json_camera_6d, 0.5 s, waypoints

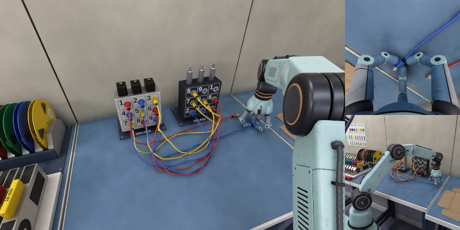R 344 47 733, 4 78 63, -59 -49 64, 17, tips 0 -18 133, 14 8 133, -13 8 133. Base. Head -18 38. Camera 488, 0 -79 -62
{"arm": {"position": [0.344, 0.047, 0.733], "rotation": [-0.807, 0.394, -0.440, -0.589, -0.490, 0.642], "gripper": 0.017, "thumb": [0.000, -0.018, 0.133], "index": [0.014, 0.008, 0.133], "middle": [-0.013, 0.008, 0.133]}, "base": [0.000, 0.000, 0.000], "head": [-0.314, 0.664]}

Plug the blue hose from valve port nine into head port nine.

{"arm": {"position": [0.344, 0.048, 0.734], "rotation": [-0.807, 0.395, -0.439, -0.590, -0.489, 0.643], "gripper": 0.000, "thumb": [0.000, 0.005, 0.117], "index": [-0.011, -0.007, 0.109], "middle": [0.013, -0.007, 0.109]}, "base": [0.000, 0.000, 0.000], "head": [-0.313, 0.664]}
